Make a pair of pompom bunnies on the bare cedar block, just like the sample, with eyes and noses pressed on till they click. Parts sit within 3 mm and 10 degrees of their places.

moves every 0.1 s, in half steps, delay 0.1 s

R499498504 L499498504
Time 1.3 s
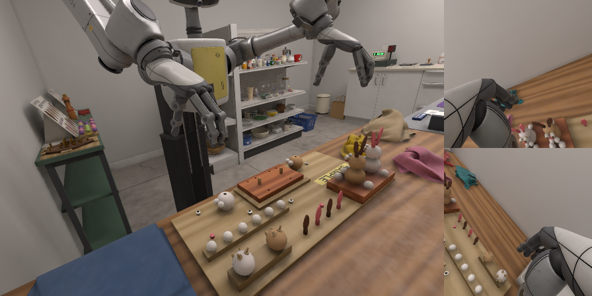C523 R484533352500600500582500443104t509490633i525612635m507613635r489613631e404427400 L581522408500600500418500557104t509510633i525388635m506387635r489387631e598475502

B498501495
B493503482
B486506466
B480508451
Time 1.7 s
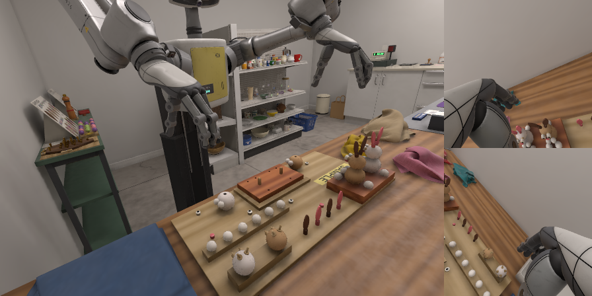C523 R478533353499600501580501440104t509490633i525612635m507613635r489613631e401426402 L577523405499600501420499560104t509510633i525388635m506387635r489387631e598475500

R491494507 B476510440
L495496504 B474512434
B474512433
B475511436
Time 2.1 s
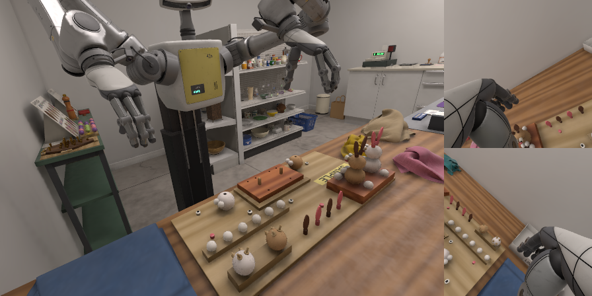C523 R444532362500600500568500427104t509490633i525612635m507613635r489613631e379426423 L550522397500600500432500573104t509510633i525388635m506387635r489387631e589475486

B478510445
B484507459
B490504475
hold
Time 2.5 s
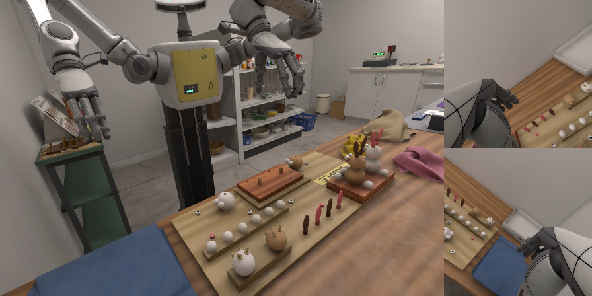C523 R419532374500600500556500417104t509490633i525612635m507613635r489613631e362427446 L529522393500600500444500583104t509510633i525388635m506387635r489387631e580475474

hold
hold
hold
hold
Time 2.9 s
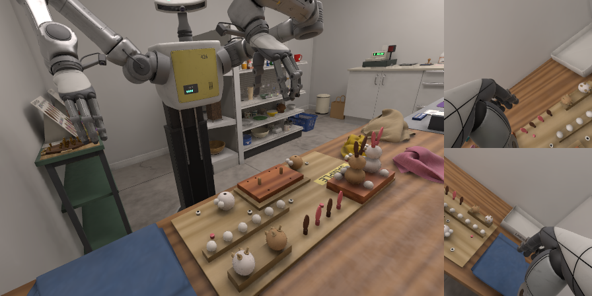C523 R418533374500600501556500417104t509490633i525612635m507613635r489613631e360427448 L529523392500600501444499583104t509510633i525388635m506387635r489387631e578475473

hold
hold
hold
hold
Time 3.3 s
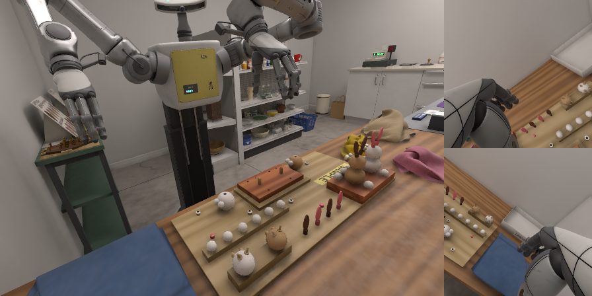C523 R418533375500600500556500417104t509490633i525612635m507613635r489613631e360426448 L528522392500600500444500583104t509510633i525388635m506387635r489387631e578475473

R501504504e501508494 L501506504e498510498
R499520504e501524496 L499520504e498524498
R499536504e501540494 L499536504e498540498
R500548502e498550489 L500546502e498548498
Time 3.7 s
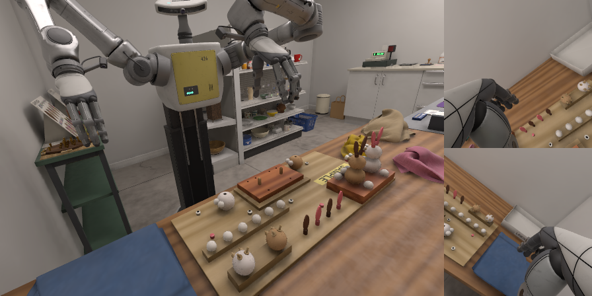C523 R418536375500600500556500417104t509490633i525612635m507613635r489613631e360429448 L529526392500600500444500583104t509510633i525388635m506387635r489387631e578477473

R500552502e495552487 L502552502e500550498
R501546504e496548489 L501548504e500548498
R501536504e503540497 L501536504e500542498
R501522504e513530505 L501522504e498534500
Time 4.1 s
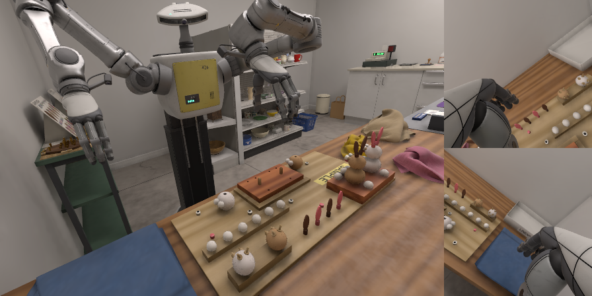C523 R418547375500600500556500417104t509490633i525612635m507613635r489613631e359439447 L529537392500600500444500583104t509510633i525388635m506387635r489387631e579487473

hold
hold
hold
hold
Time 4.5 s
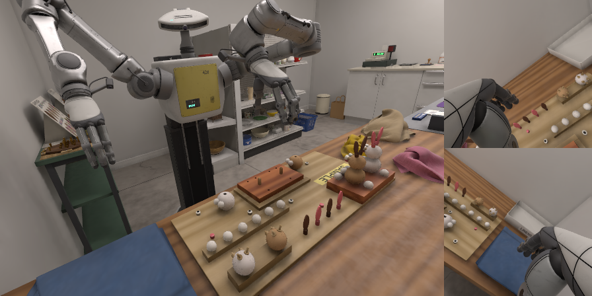C523 R418549375500600500556500417104t509490633i525612635m507613635r489613631e361443449 L529538392500600500444500583104t509510633i525388635m506387635r489387631e578491473

hold
E505499
E526493
E554485
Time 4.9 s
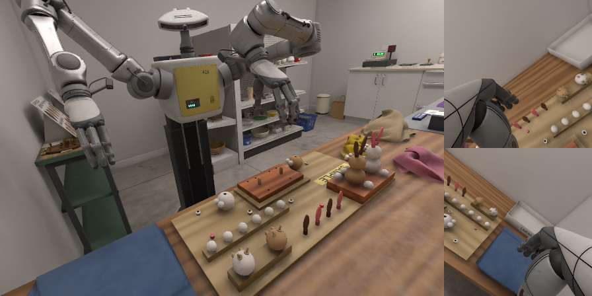C523 R418549375500600500556500417104t509490633i525612635m507613635r489613631e360443448 L529539392500600500444500583104t509510633i525388635m506387635r489387631e578491473

E575480
E577479
E556485
hold
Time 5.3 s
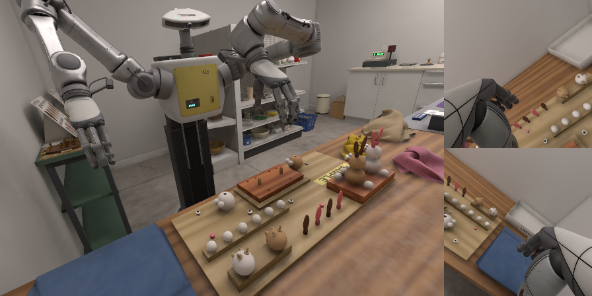C523 R418549375500600500556500417104t509490633i525612635m507613635r489613631e360443448 L529539392500600500444500583104t509510633i525388635m506387635r489387631e578491473

hold
hold
hold
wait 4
Rr499483501
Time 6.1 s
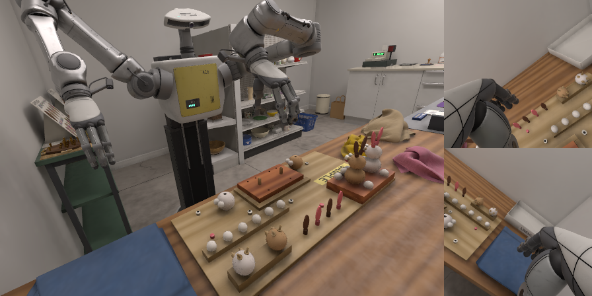C523 R418549375500600500556500417104t509490633i525612635m507613635r489613631e360443448 L529539392500600500444500583104t509510633i525388635m506387635r489387631e578491473

Rr499454491
Ri501500500r500435460
Rr501454444
Rr502482455
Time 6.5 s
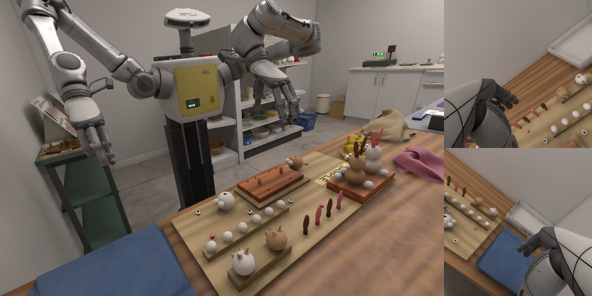C523 R418549375500600500556500417104t509490633i526612635m507613635r488545592e360443448 L529539392500600500444500583104t509510633i525388635m506387635r489387631e578491473

hold
Rr500500494
hold
hold
Lr499517501
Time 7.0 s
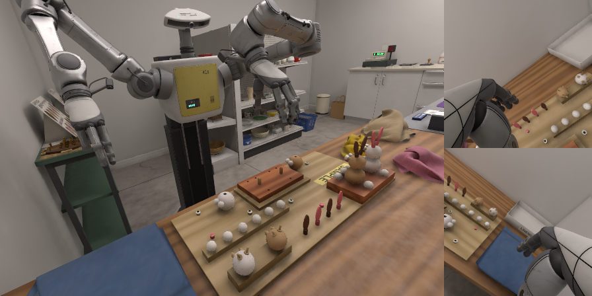C523 R418549375500600500556500417104t509490633i526612635m507613635r489543572e360443448 L529539392500600500444500583104t509510633i525388635m506387635r489387631e578491473

Lr499546491
Li501500500r500565460
Lr501546444
Lr502518455
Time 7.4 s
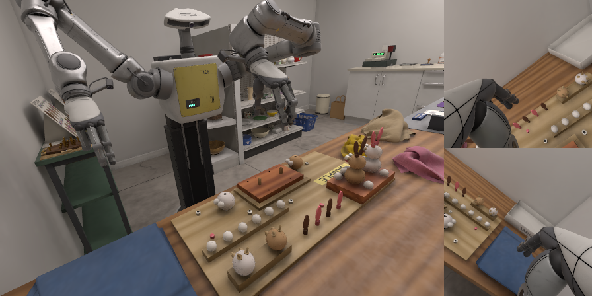C523 R418549375500600500556500417104t509490633i526612635m507613635r489543572e360443448 L529539392500600500444500583104t509510633i525388635m506387635r488450604e578491473

hold
Lr500500494
Lr500500498
L499500504499500502500
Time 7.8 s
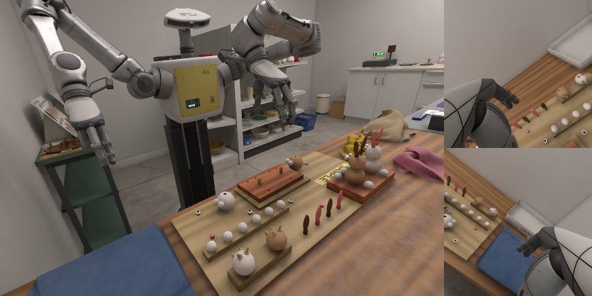C523 R418549375500600500556500417104t509490633i526612635m507613635r489543572e360443448 L529539392500600500444500583104t509510633i526388635m506387635r489457572e578491473

L494504508500500507500
L487508513502500516500
L478510519503498524500e512514508
L472514524504496534500e519518515
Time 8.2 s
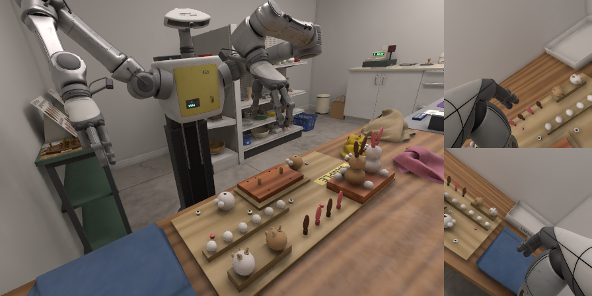C523 R418549375500600500556500417104t509490633i526612635m507613635r489543572e360443448 L526540394492600501444495583104t509510633i526388635m506387635r489457571e580493474

L463514530505494542500e524526518
L456508538506492552500e529534524
L449502543508490560500e533542529
L447490546511486570500e538548537
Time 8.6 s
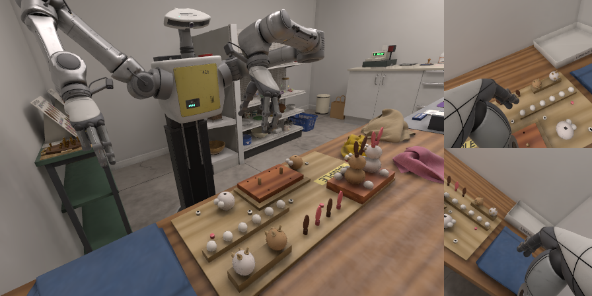C523 R418549375500600500556500417104t509490633i526612635m507613635r489543572e360443448 L516542400460592504445473579104t509510633i526388635m506387635r489457571e584498478

L448474549515480578500e539548543
L452458550520476585500e540554548
L459440550524472593500e540560556
L474422545531466598500e539562560
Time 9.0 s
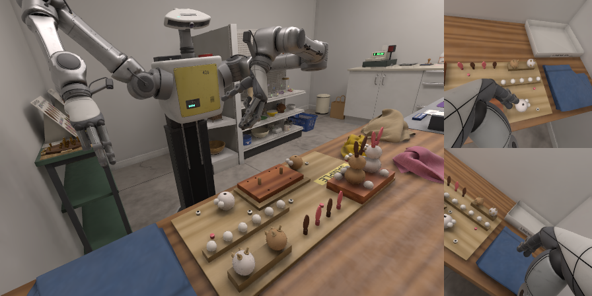C523 R418549375500600500556500417104t509490633i526612635m507613635r489543572e360443448 L502532411412547501464431563104t509510633i526388635m506387635r489457571e595510490

L497408537537462602500e538560569
L524398526544458607500e535562574
L555394515551454611500e532564582
L583402505557452613500e527564585
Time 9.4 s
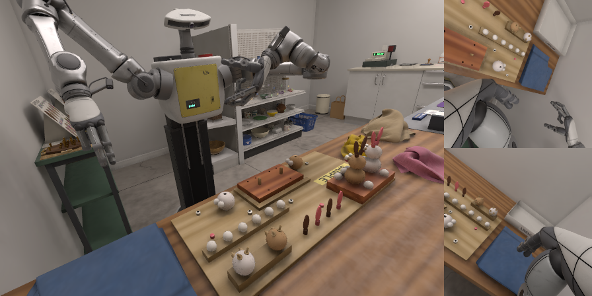C523 R418549375500600500556500417104t509490633i526612635m507613635r489543572e361443449 L503512415403487479505407536104t509510633i526388635m506387635r489457571e601518501

L613420496563452614500e525560596
L638440489566452617500e517558593
L657460485571452620500e510554589
L667486484573456621500e505552585
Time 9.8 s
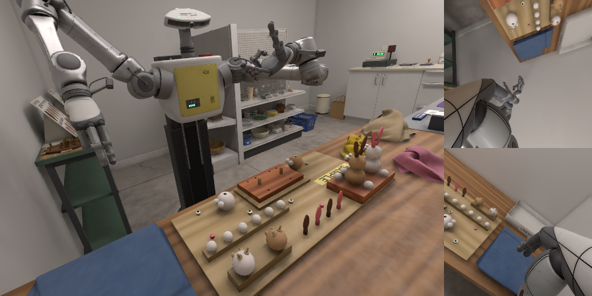C523 R418549375500600500556500417104t509490633i526612635m507613635r489543572e360443448 L536493411462445426578437506104t509510633i526388635m506387635r489457571e607530526

L670518491573458621500e502542583
L664552499575460622500e498542583
L650584514576460621500
L628610528575462615500
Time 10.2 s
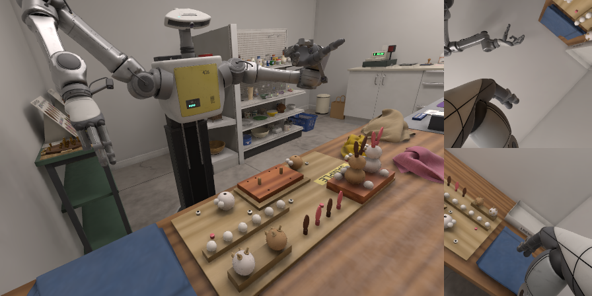C523 R418549375500600500556500417104t509490633i526612635m507613635r489543572e360443448 L569502408516482403599505515104t509510633i526388635m506387635r489457571e607534539

L599626542574464609500e491520571
L570606550567468601500e492512559
L542552545554476584500e497494537
L519494537540482566500e503476514
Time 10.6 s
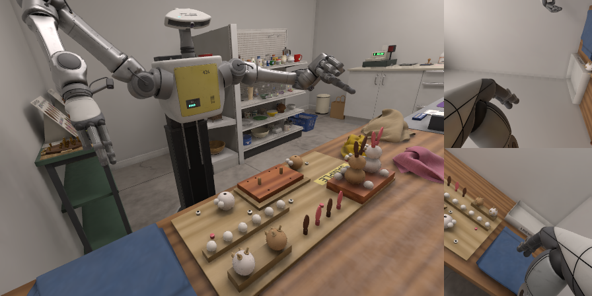C523 R418549375500600500556500417104t509490633i526612635m507613635r489543572e360443448 L589528417525549417565555552104t509510633i526388635m506387635r489457571e606537555

L500466532534488554500e506468506
L491468535534492547500e506464506
L495488547538492540500e503464517
L500512560543490536500e500468522
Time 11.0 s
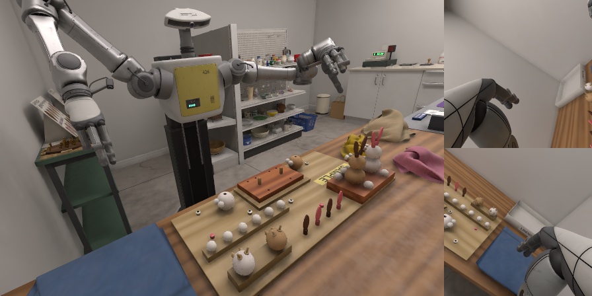C523 R418549375500600500556500417104t509490633i526612635m507613635r489543572e360443448 L588524425506575435537559572104t509510633i526388635m506387635r489457571e607531558

L502524569545492530500e498472528
L496526570543494526500e497474522
L492520567540496522500e498476518
L486516560535498519500e497476515
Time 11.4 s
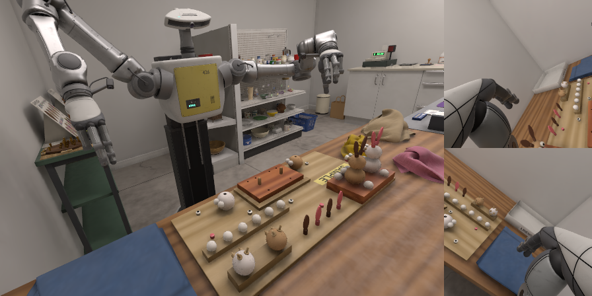C523 R418549375500600500556500417104t509490633i526612635m507613635r489543572e360443448 L587530441491592461521540589104t509510633i526388635m506387635r489457571e606525564

L485512555530500516500e497482515
L486506546525500512500e499488509
L488502535521500509500e501492503
L492502526514500504500
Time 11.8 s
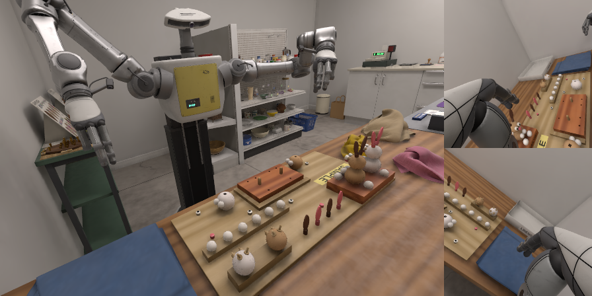C523 R418549375500600500556500417104t509490633i526612635m507613635r489543572e360443448 L584533452481596480516523596104t509510633i526388635m506387635r489457571e605521568

L494498516508502503500
L496498507
hold
hold
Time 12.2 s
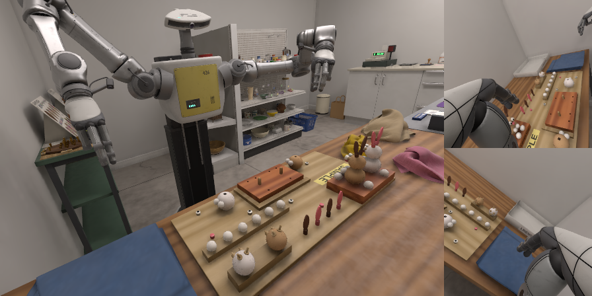C523 R418549375500600500556500417104t509490633i526612635m507613635r489543572e361443448 L583533455478597486517518597104t509510633i526388635m506387635r489457571e605519569

hold
hold
L498498503
hold
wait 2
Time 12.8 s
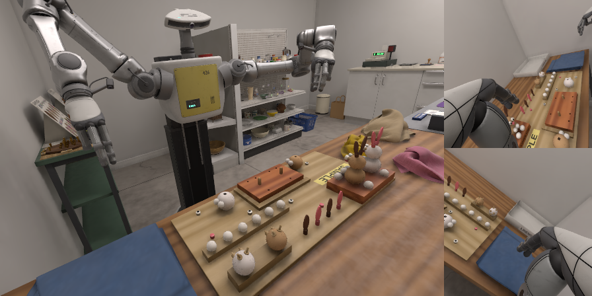C523 R418549375500600500556500417104t509490633i526612635m507613635r489543572e361443448 L583533455478597486517518597104t509510633i526388635m506387635r489457571e605519569

hold
R499498494498500499500
R499496483495502497500
R500494471490504493500
R502494461487504491500
R505494450485504490500e447556467
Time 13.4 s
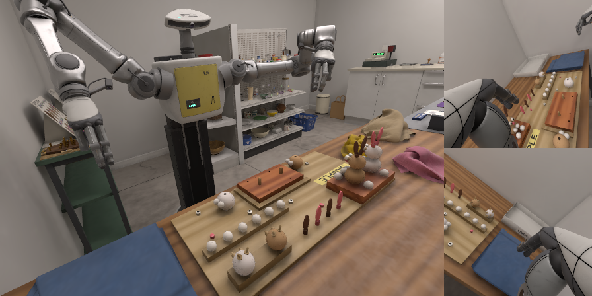C523 R419548370503600496554494416104t509490633i526612635m507613635r489543571e355448446 L583533455478597486517518597104t509510633i526388635m506387635r489457571e605519569

R508496441485506490500e443570459
R513498434486508488500e445584453
R520504434488510489500e450598445
R528508432489510491500e459608436
